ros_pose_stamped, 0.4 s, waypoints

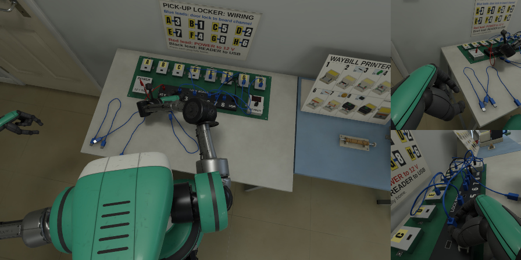R 598 -145 44, 74 -33 -59, -36 -93 8, 0, tips 18 40 122, 16 64 126, 7 45 63, -10 43 56, -22 42 51. L 422 431 215, -19 -58 -80, -92 38 -6, 9, tips 15 -29 124, 15 -64 126, 7 -43 74, -10 -40 66, -21 -39 59. Base. Camera 43 -156 1061, 32 -4 -95, -14 -99 0
right_pose: {position: {x: 0.5979, y: -0.1454, z: 0.0442}, orientation: {x: 0.879, y: -0.145, z: 0.440, w: 0.116}}
right_gripper: {position: 0.0000}
right_thumb: {thumb_x: 0.0183, thumb_y: 0.0399, thumb_z: 0.1222}
right_index: {index_x: 0.0164, index_y: 0.0639, index_z: 0.1257}
right_middle: {middle_x: 0.0066, middle_y: 0.0447, middle_z: 0.0626}
right_ring: {ring_x: -0.0099, ring_y: 0.0428, ring_z: 0.0558}
right_little: {little_x: -0.0217, little_y: 0.0415, little_z: 0.0510}
left_pose: {position: {x: 0.4217, y: 0.4307, z: 0.2155}, orientation: {x: 0.520, y: -0.792, z: 0.200, w: 0.250}}
left_gripper: {position: 0.0091}
left_thumb: {thumb_x: 0.0155, thumb_y: -0.0293, thumb_z: 0.1240}
left_index: {index_x: 0.0153, index_y: -0.0638, index_z: 0.1257}
left_middle: {middle_x: 0.0065, middle_y: -0.0431, middle_z: 0.0743}
left_ring: {ring_x: -0.0096, ring_y: -0.0401, ring_z: 0.0657}
left_little: {little_x: -0.0214, little_y: -0.0392, little_z: 0.0594}
base: {forward: 0.0000, left: 0.0000, turn_left: 0.000}

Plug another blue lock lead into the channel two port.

right_pose: {position: {x: 0.5976, y: -0.1476, z: 0.0439}, orientation: {x: 0.883, y: -0.144, z: 0.433, w: 0.110}}
right_thumb: {thumb_x: 0.0182, thumb_y: 0.0649, thumb_z: 0.1097}
right_index: {index_x: 0.0214, index_y: 0.0301, index_z: 0.1100}
right_middle: {middle_x: 0.0066, middle_y: 0.0448, middle_z: 0.0626}
right_ring: {ring_x: -0.0100, ring_y: 0.0430, ring_z: 0.0555}
right_little: {little_x: -0.0213, little_y: 0.0415, little_z: 0.0510}
left_pose: {position: {x: 0.4239, y: 0.4310, z: 0.2147}, orientation: {x: 0.520, y: -0.792, z: 0.199, w: 0.251}}
left_gripper: {position: 0.0094}
left_thumb: {thumb_x: 0.0155, thumb_y: -0.0290, thumb_z: 0.1240}
left_index: {index_x: 0.0159, index_y: -0.0644, index_z: 0.1257}
left_middle: {middle_x: 0.0067, middle_y: -0.0433, middle_z: 0.0740}
left_ring: {ring_x: -0.0096, ring_y: -0.0401, ring_z: 0.0658}
left_little: {little_x: -0.0207, little_y: -0.0391, little_z: 0.0590}
base: {forward: 0.0000, left: 0.0001, turn_left: 0.001}
